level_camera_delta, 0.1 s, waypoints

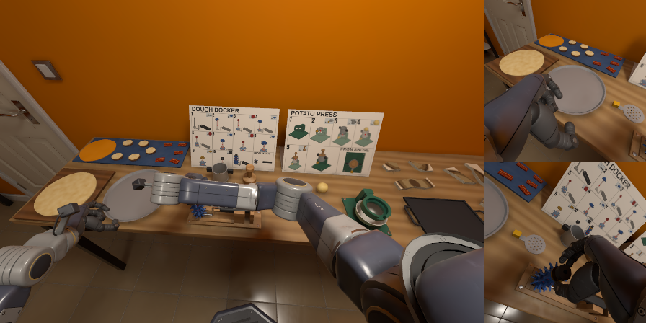R -169 548 361, 0 100 0, 13 0 99, 34, tips 15 22 124, 24 71 126, 6 71 125, -10 42 57, -22 41 52. L -396 525 275, 40 79 46, 75 1 -67, 29, tips 16 -16 107, 16 -77 107, 6 -44 74, -10 -40 66, -22 -39 60. Base. Head -12 46. Camera 694, 0 72 70, 100 0 0

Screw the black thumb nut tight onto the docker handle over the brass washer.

R501499501500451500502t500500500i500502500m500502500r500499505l500499503 L500500500500500500501t500500500i500500500m500500499r500499500l500500500 B500500500 E501500
